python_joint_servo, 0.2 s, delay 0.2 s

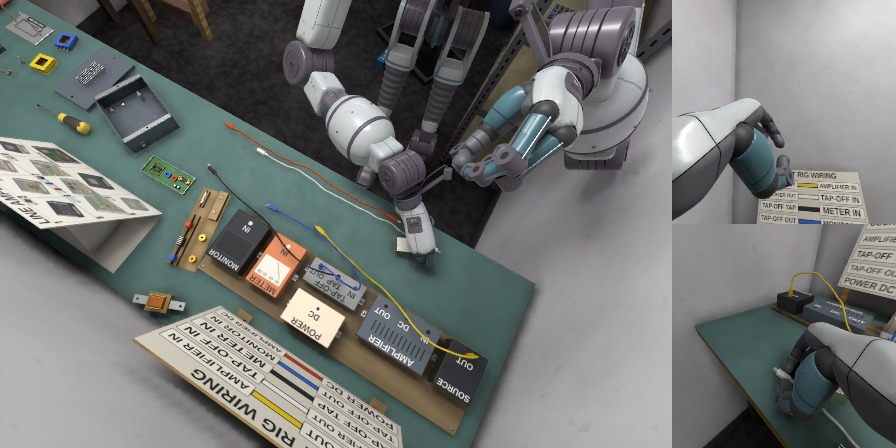R joints 38 16 -50 101 21 -56 47, 602 170 800, -7 44 -89, 96 28 6, 4, tips 25 40 133, 27 74 136, 9 55 93. L joints 50 29 -23 134 10 -64 62, 688 70 1311, 68 -51 -52, -69 -21 -70, 5, tips 24 -40 133, 27 -77 135, 8 -54 93. Torso joints 529. Base. Camera 908 -16 1650, -32 -9 -94, -33 94 3
right.servo_j([0.668, 0.280, -0.881, 1.761, 0.366, -0.976, 0.817])
right.gripper.move(0.004)
right.move_thumb(0.025, 0.040, 0.133)
right.move_index(0.027, 0.074, 0.136)
right.move_middle(0.009, 0.055, 0.093)
left.servo_j([0.873, 0.504, -0.404, 2.334, 0.176, -1.118, 1.079])
left.gripper.move(0.005)
left.move_thumb(0.024, -0.040, 0.133)
left.move_index(0.027, -0.077, 0.135)
left.move_middle(0.008, -0.054, 0.093)
torso.move(0.529)
base.move(0.000, 0.000, 0.000)

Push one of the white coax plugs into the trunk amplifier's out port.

right.servo_j([0.666, 0.280, -0.882, 1.758, 0.364, -0.969, 0.816])
right.gripper.move(0.000)
right.move_thumb(0.025, 0.045, 0.130)
right.move_index(0.028, 0.067, 0.132)
right.move_middle(0.009, 0.054, 0.090)
left.servo_j([0.874, 0.504, -0.404, 2.334, 0.177, -1.118, 1.079])
left.move_thumb(0.024, -0.039, 0.134)
left.move_index(0.026, -0.077, 0.135)
left.move_middle(0.009, -0.054, 0.093)
